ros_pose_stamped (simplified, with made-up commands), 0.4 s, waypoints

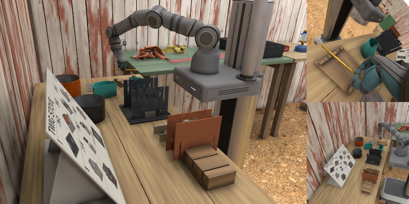R 377 -356 69, 5 -18 -98, -23 96 -19, 0, tips 15 31 90, 16 44 92, 6 38 52. Base. Camera 717 997 497, -34 -85 -41, -93 36 3
pose: {position: {x: 0.3774, y: -0.3562, z: 0.0686}, orientation: {x: -0.116, y: 0.989, z: -0.094, w: 0.013}}
gripper: {position: 0.0000}
thumb: {thumb_x: 0.0148, thumb_y: 0.0314, thumb_z: 0.0901}
index: {index_x: 0.0158, index_y: 0.0436, index_z: 0.0919}
middle: {middle_x: 0.0057, middle_y: 0.0380, middle_z: 0.0524}
base: {forward: 0.0000, left: 0.0000, turn_left: 0.000}

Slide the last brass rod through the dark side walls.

pose: {position: {x: 0.3778, y: -0.3375, z: 0.1694}, orientation: {x: -0.135, y: 0.986, z: -0.094, w: 0.016}}
thumb: {thumb_x: 0.0158, thumb_y: 0.0408, thumb_z: 0.0846}
index: {index_x: 0.0181, index_y: 0.0338, index_z: 0.0851}
middle: {middle_x: 0.0057, middle_y: 0.0380, middle_z: 0.0523}
base: {forward: -0.0001, left: 0.0001, turn_left: 0.001}
